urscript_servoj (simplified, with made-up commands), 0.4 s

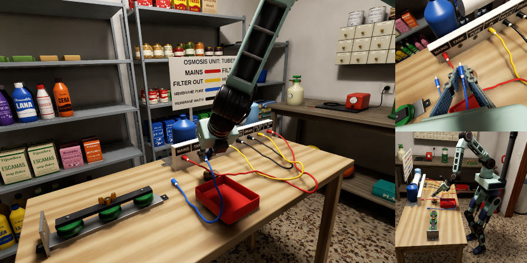R joints 3 45 25 118 70 -49 143, 588 33 94, 58 -37 -73, -52 -85 1, 14. Torso joints 415. Camera 182 513 379, 64 -70 -30, -75 -66 -4
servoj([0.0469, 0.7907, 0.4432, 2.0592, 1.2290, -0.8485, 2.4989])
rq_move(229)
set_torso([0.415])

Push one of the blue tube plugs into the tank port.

servoj([0.2660, 0.8232, 0.3970, 2.0946, 0.7015, -0.6640, 2.5505])
rq_move(255)
